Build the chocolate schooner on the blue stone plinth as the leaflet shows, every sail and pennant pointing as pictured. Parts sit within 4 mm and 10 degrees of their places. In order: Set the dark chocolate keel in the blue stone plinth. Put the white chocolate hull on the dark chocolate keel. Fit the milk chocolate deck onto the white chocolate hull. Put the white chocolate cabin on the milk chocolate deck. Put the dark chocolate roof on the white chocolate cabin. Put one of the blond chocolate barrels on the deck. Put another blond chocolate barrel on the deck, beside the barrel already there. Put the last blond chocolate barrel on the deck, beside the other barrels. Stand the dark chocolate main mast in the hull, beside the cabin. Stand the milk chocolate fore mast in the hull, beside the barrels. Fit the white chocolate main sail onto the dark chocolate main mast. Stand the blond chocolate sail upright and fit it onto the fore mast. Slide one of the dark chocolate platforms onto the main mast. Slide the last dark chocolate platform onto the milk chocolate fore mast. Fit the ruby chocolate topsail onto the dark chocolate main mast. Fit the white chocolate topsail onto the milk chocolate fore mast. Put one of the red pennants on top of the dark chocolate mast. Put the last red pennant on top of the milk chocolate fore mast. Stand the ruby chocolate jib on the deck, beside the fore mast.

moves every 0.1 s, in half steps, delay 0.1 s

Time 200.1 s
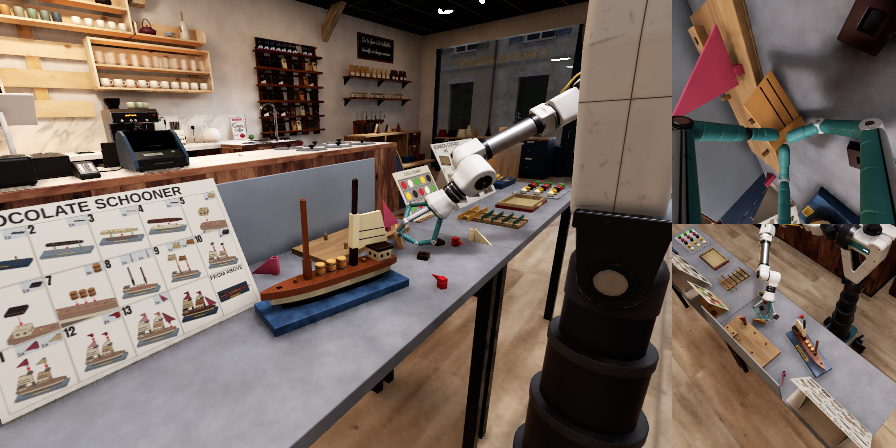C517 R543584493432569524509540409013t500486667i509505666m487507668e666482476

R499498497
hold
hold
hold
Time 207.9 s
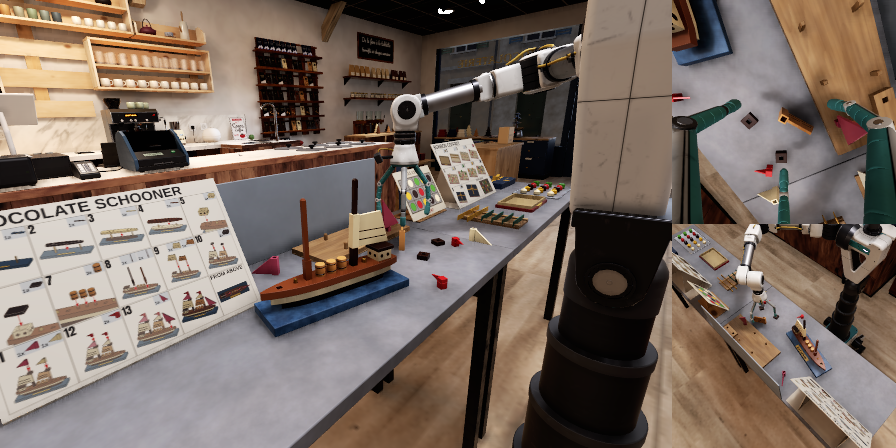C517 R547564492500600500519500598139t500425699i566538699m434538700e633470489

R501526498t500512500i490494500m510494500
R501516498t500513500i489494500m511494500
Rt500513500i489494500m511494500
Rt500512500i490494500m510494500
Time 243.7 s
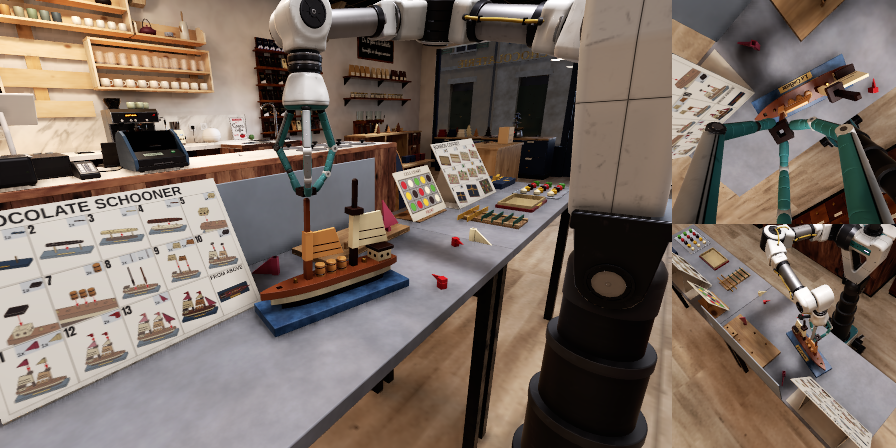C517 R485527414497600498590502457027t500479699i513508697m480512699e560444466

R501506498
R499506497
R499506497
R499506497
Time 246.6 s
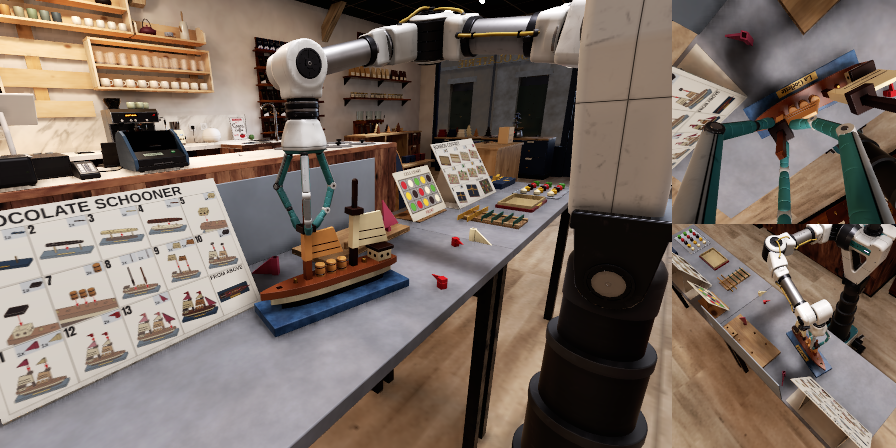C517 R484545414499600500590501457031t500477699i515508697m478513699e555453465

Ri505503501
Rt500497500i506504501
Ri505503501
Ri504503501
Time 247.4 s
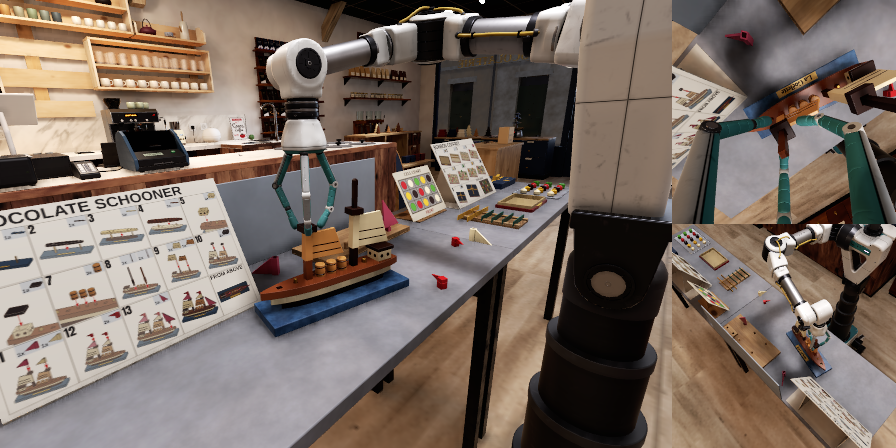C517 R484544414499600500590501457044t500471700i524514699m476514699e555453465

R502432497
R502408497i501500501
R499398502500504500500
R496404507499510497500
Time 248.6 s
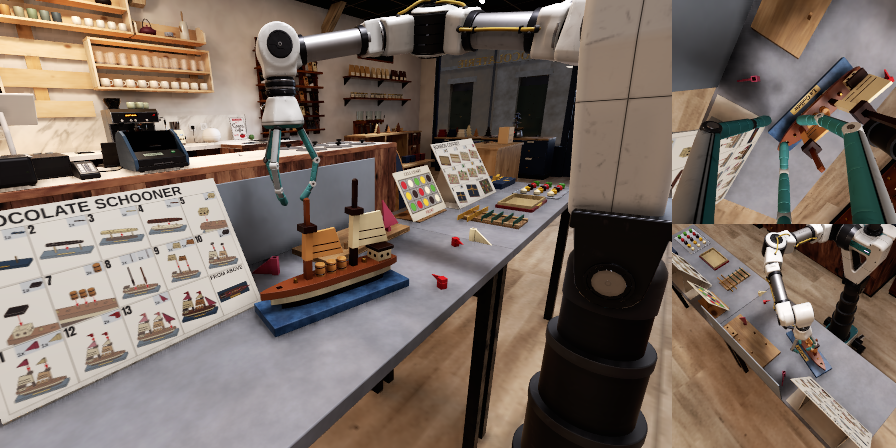C517 R471538436501600499567499426044t500471700i525514700m476514699e555452464

R445592591502546501500
R448598586502544501500
R459604569502540501500
R471604550502534501500
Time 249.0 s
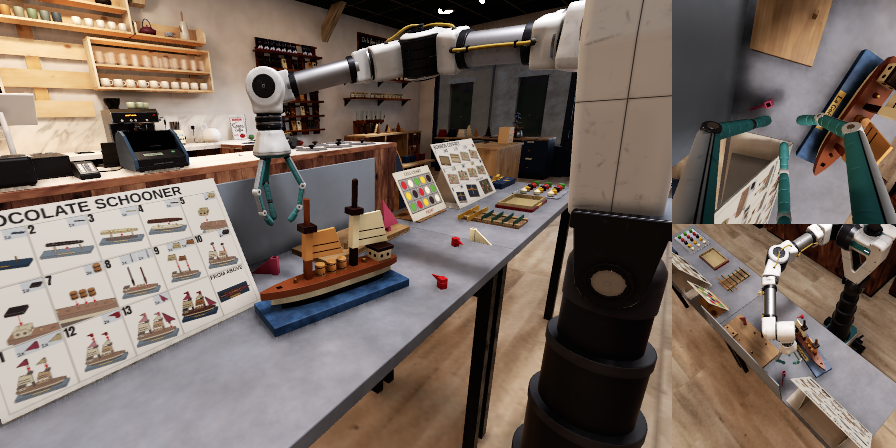C517 R462555451501600499546498411044t500471700i525514700m476514699e549465460

R483594527503524502500
R491578514503516502500
R496554502502510501500
R498534499
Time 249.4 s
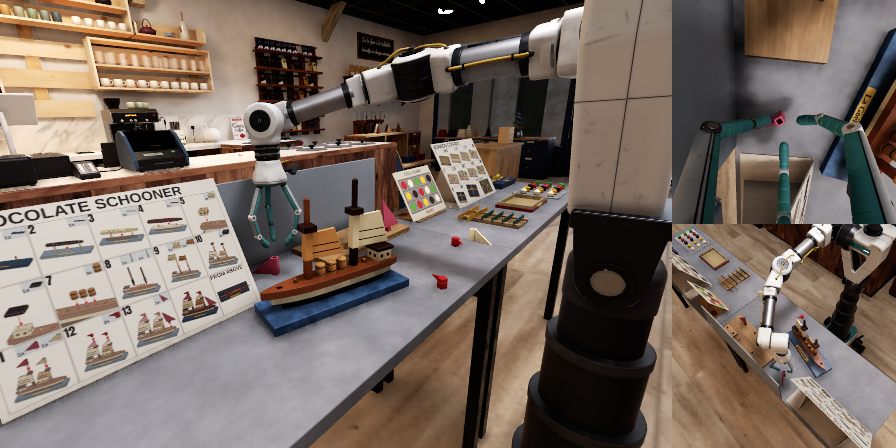C517 R460570456501600499534499406044t500471700i525514700m476514699e546474457

R499516497
R499506497502500501500
hold
hold
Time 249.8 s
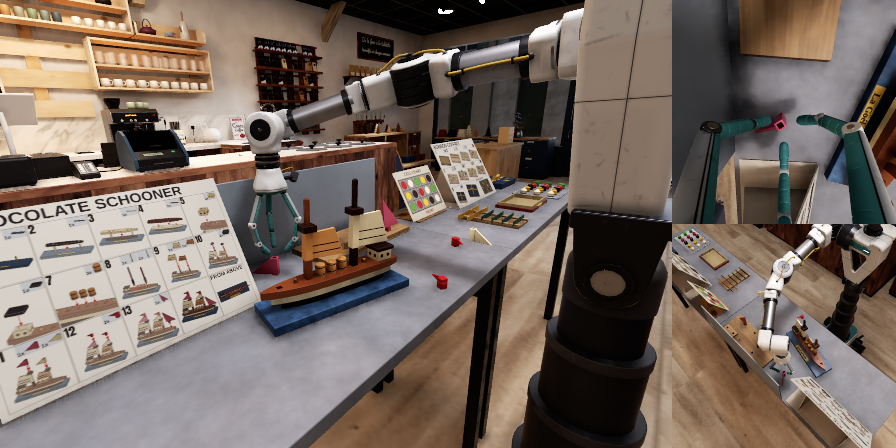C517 R459572456500600500534500406044t500471700i525514700m476514699e546476456

hold
R497498498500498500500
R491498499502494501500
R488498500
R489498498502496501500
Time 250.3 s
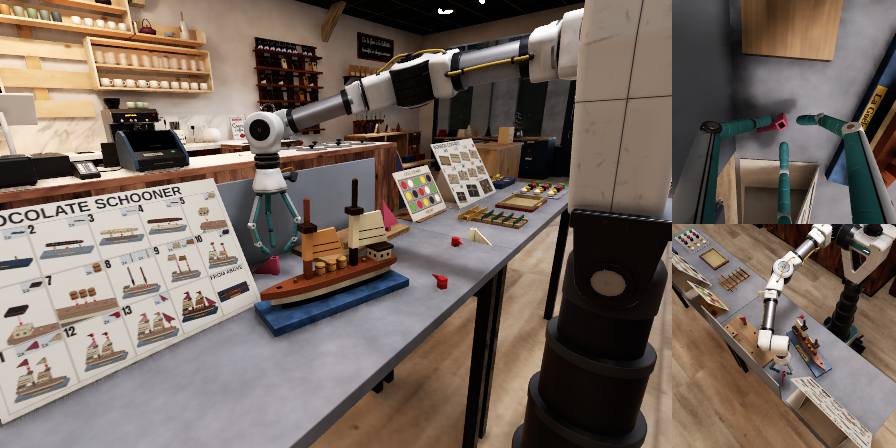C517 R458572456500600500536500407044t500471700i525514700m476514699e545476455

hold
R499498497500498500500
hold
hold
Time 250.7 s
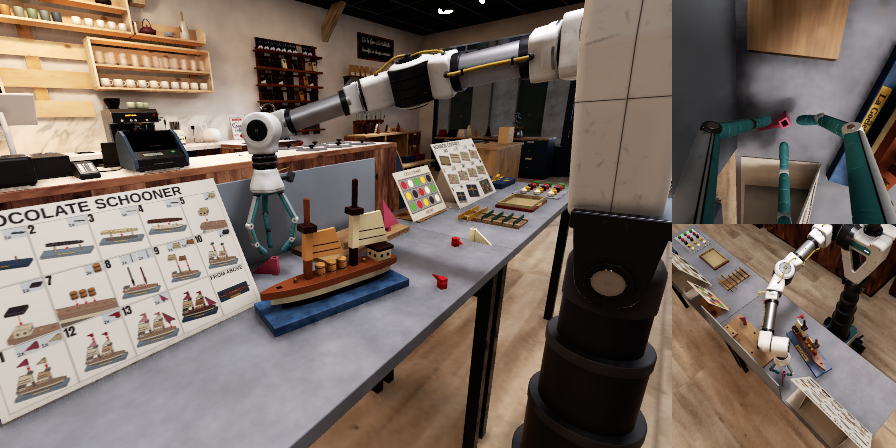C517 R457572456500600500537500407044t500471700i525514700m476514699e544477454

R499496497
hold
hold
R499508497t500504500i497498500m502499501
R501518498t500503499i496498499m502499500
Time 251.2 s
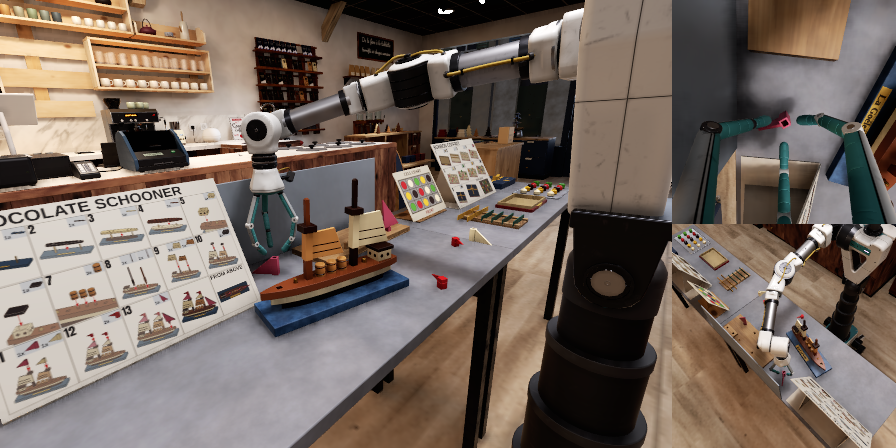C517 R457572456500600500537500407043t500472700i524514700m476514699e544477454

R502532497t500507498i491495498m508495498
R500536496t500501500i499500500m501499500
R500534496t500504500i496498499m505497499
R499526497t500499501i502501501m498501501
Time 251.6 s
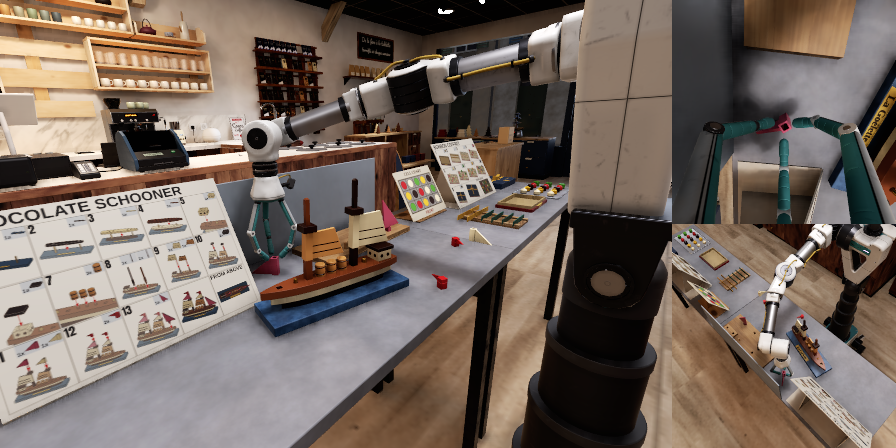C517 R457578456500600500537500407033t500477699i519511699m480511699e543481452

R501514498
hold
R501500498
hold
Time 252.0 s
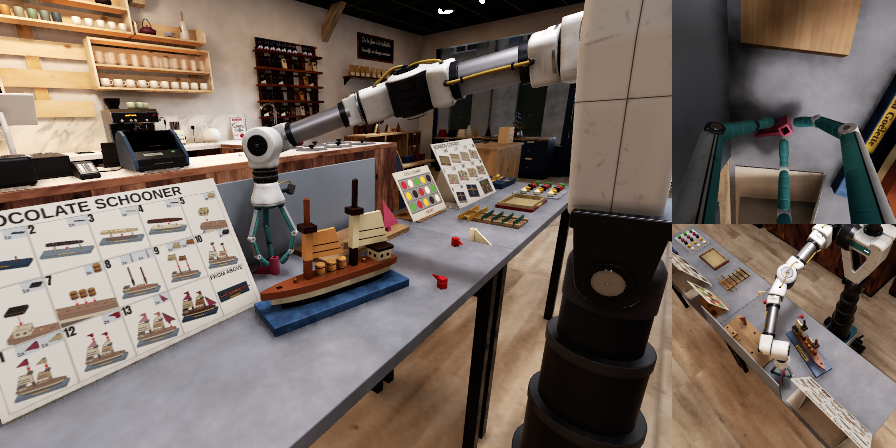C517 R457580456500600500537500407034t500476700i520512700m479512699e543482452

hold
Rt500503500i498499500m502499500
Rt500508500i493496500m507496500
Rt500501500i498499500m502499500
Rt500505498i493496498m507496498
Rt500503500i498499500m502499500
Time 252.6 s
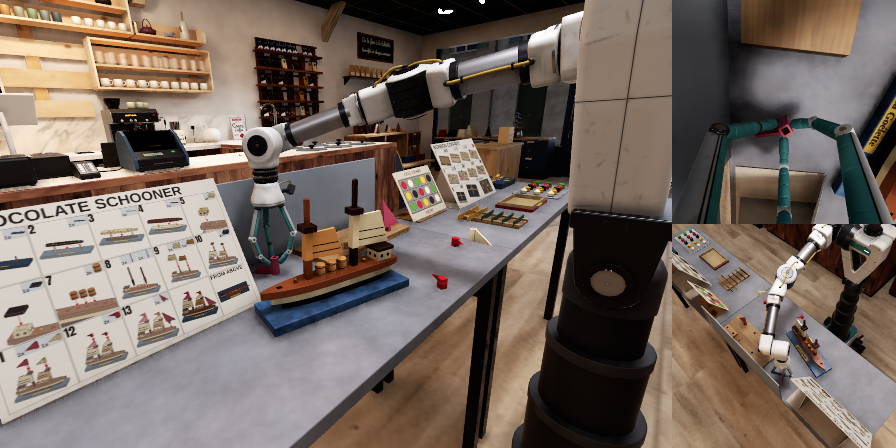C517 R457580456500600500537500407024t500481699i515509699m484509699e543482452

Ri496498500m503498500
Rt500497501m502499501
Ri497498500m504498500
Rt500505498i496497498m504498498
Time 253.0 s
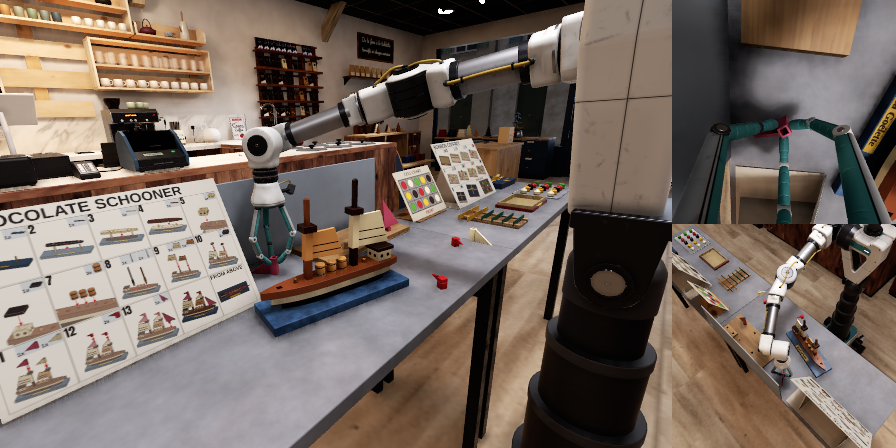C517 R457580456500600500537500407019t500481700i512507699m487507699e543482452

Rt500508498i495497498m504497498
R502496497
R502482497500498500500i495497498m506495498
R502466497500490500500t500506499i493496498m508494497
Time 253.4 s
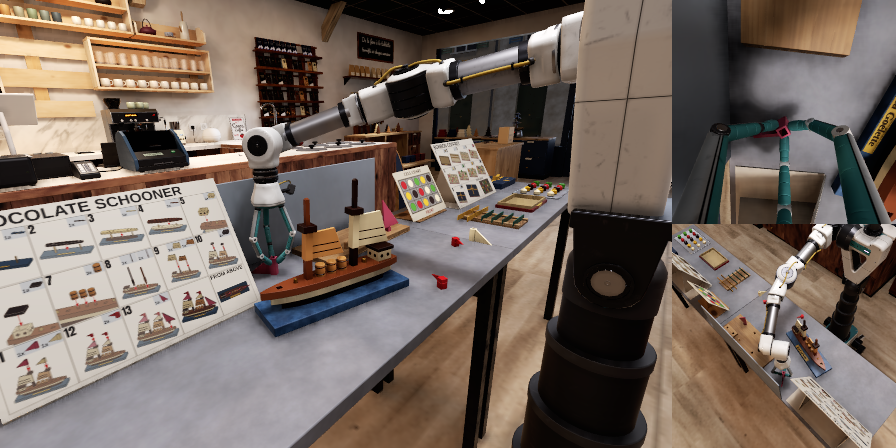C517 R457580456500600500537500407016t500484699i511507699m488508699e543482452

R502438497500472500500t500507498i492495497m509494496
R506418494500450500500
R509402494499430502500
R515400491499414502500t500508498i492496497
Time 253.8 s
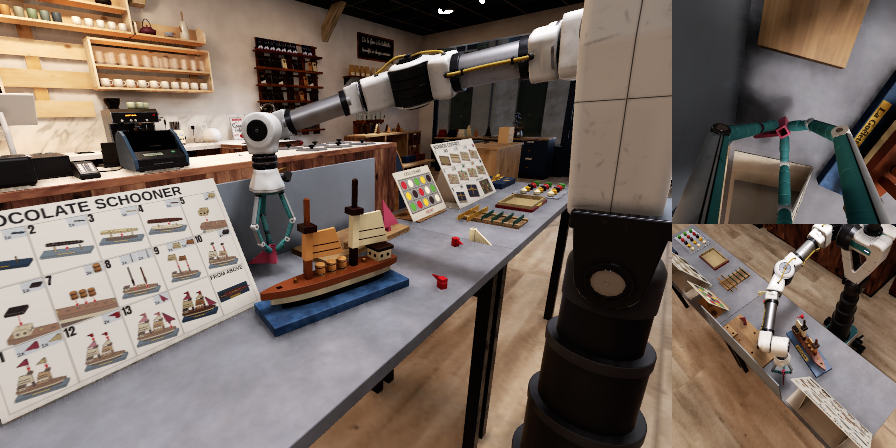C517 R458568456499600500559500419014t500484699i510506698m489507698e545474456

R518406490500406500500m509494497
R522412488500404500500i491495496
R524420484500404500500t500509497i489494496m511492496
R527426484500404500500t500510497m512492495
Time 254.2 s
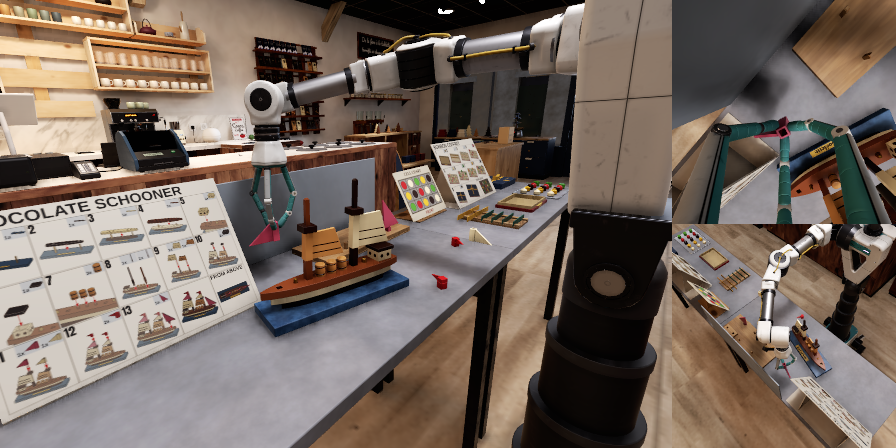C517 R461553454499600500593501462014t500485699i510507698m489508699e550465461

R530432483499404502500
R530434483501404503500
R531438481501402503500e528462523
R533440481502402501500
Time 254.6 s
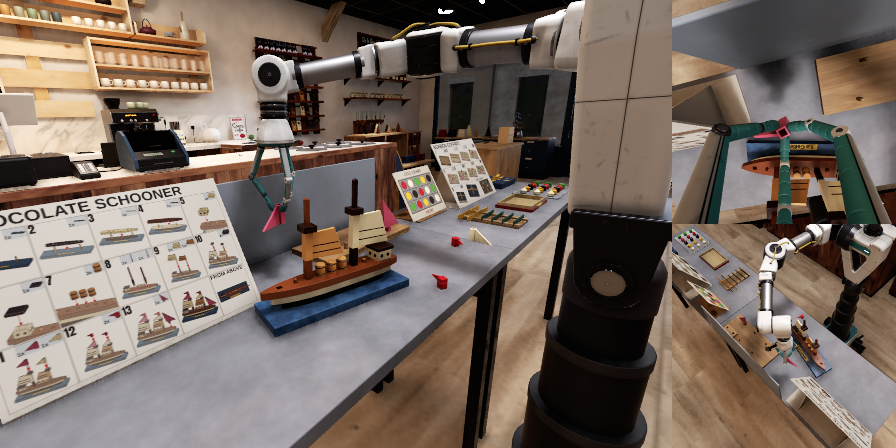C517 R466542452497600499598503519014t500485699i509507698m489508699e556458466

R537444479500404500500
R540446478500404500500
R542448479502404501500
R543448477502402501500
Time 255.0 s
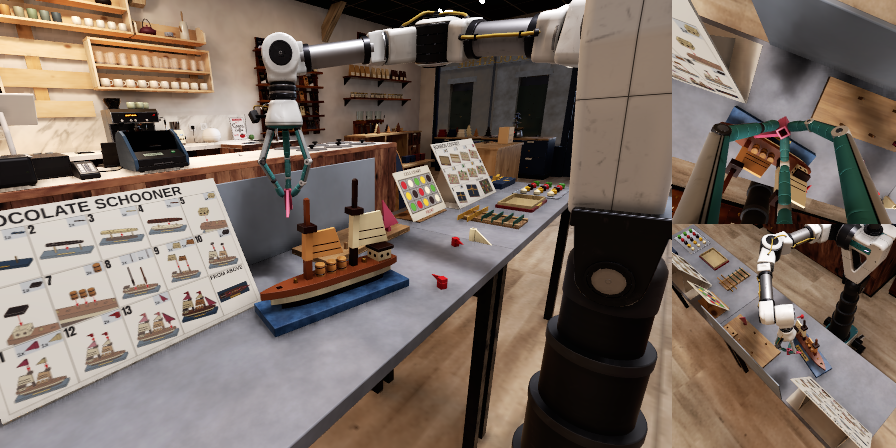C517 R472533449497600499572503569014t500485699i509507698m489508699e561453469

R547450475502402501500
R548452473502404501500i489495496
R552454474502404501500
R554454470502404501500
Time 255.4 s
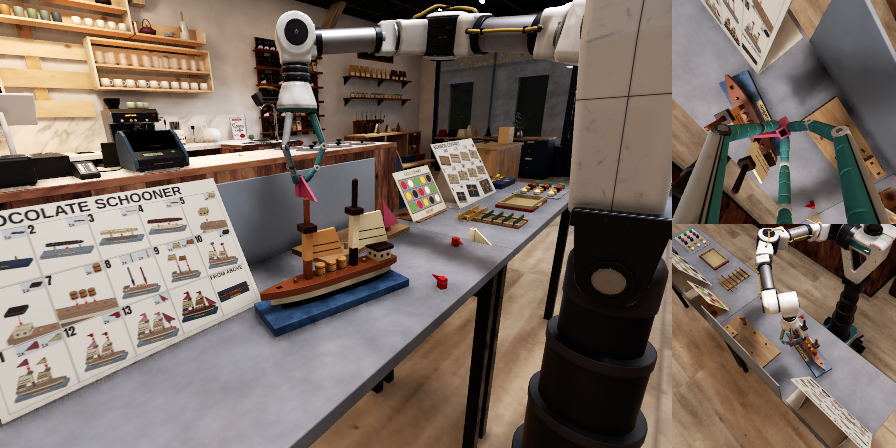C517 R480525445497600499523502597014t500485699i509507698m489508699e568450473

R561454467502404501500
R565454465502404501500
R570452464502404504500e550484522
R574452461503404502500e549482519
